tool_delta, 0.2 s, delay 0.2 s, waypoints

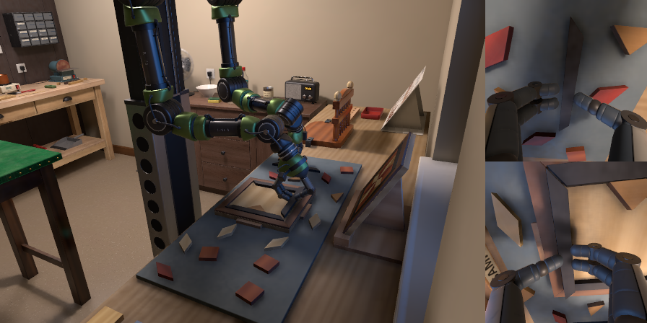R 131 536 932, 1 100 2, -89 0 46, 10, tips 0 -13 128, 12 14 131, -12 14 132. L 179 547 1231, 0 100 0, 45 0 89, 18, tips 0 19 129, 12 -17 131, -12 -17 130. Base. Camera 581, -2 39 92, 100 5 0

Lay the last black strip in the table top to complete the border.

R505499508500498500490t500503499i500498498m500497499 L499502502500500500499t500500500i500499500m500499500 B500500500
